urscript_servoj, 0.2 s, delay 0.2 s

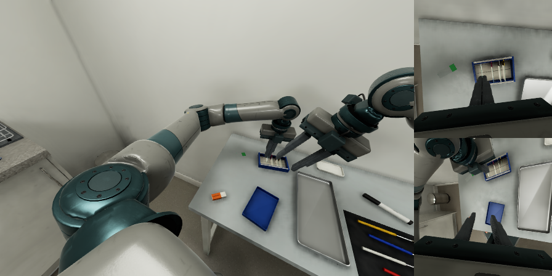R joints 93 14 -73 105 -80 84 -96, 500 107 236, -6 37 -93, 15 -91 -38, 44. L joints 75 35 -69 94 74 -102 88, 662 214 66, 5 4 -100, 55 -83 0, 0. Torso joints 683. Base. Camera 115 63 568, 53 57 -63, 73 -68 0
servoj([1.6290, 0.2468, -1.2806, 1.8392, -1.3955, 1.4624, -1.6795]) # right
rq_move(166) # right
servoj([1.3055, 0.6056, -1.2110, 1.6394, 1.2907, -1.7846, 1.5429]) # left
rq_move(255) # left
set_torso([0.683])
set_base([0.000, 0.000, 0.0000])

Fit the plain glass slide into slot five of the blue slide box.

servoj([1.3106, 0.6114, -1.2347, 1.6417, 1.2952, -1.7591, 1.5464]) # left
set_base([0.000, 0.000, 0.0002])
